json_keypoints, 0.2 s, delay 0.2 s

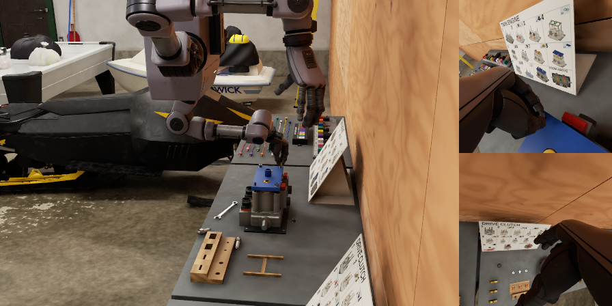R 377 -456 1452, -40 23 -89, 71 -54 -46, 96, tips 15 -12 123, 26 105 124, 5 106 125, -16 106 122, -40 102 103. L 278 374 1001, 0 0 -100, -50 -87 0, 5, tips 16 -37 124, 21 -58 125, 5 -56 125, -12 -42 56, -28 -39 51. Base. Camera 432 -1629 1753, -17 93 -33, 99 17 -2
{"right": {"points": [424.3, -483.8, 1558.3, 335.6, -424.8, 1478.3, 417.7, -487.2, 1425.3], "thumb": [15.1, -12.1, 123.1], "index": [25.9, 105.4, 124.4], "middle": [5.0, 106.3, 125.3], "ring": [-16.1, 106.2, 121.7], "little": [-39.7, 102.0, 103.2]}, "left": {"points": [277.4, 373.9, 1120.9, 271.7, 362.8, 1000.9, 284.1, 384.5, 1000.9], "thumb": [15.6, -37.1, 124.1], "index": [21.4, -57.9, 125.1], "middle": [5.0, -56.3, 124.8], "ring": [-11.7, -42.2, 56.1], "little": [-27.6, -39.5, 51.2]}, "base": [0.0, 0.0, 0.000]}

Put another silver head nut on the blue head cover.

{"right": {"points": [424.3, -483.8, 1558.2, 335.5, -424.8, 1478.2, 417.7, -487.2, 1425.1], "thumb": [15.0, -12.0, 123.1]}, "left": {"points": [277.5, 373.8, 1118.0, 273.1, 364.9, 998.0, 283.0, 382.2, 998.0], "thumb": [17.1, -50.3, 119.8], "index": [20.4, -50.0, 122.4], "middle": [5.0, -50.5, 122.4], "ring": [-11.7, -43.2, 56.1], "little": [-27.6, -40.5, 51.2]}}
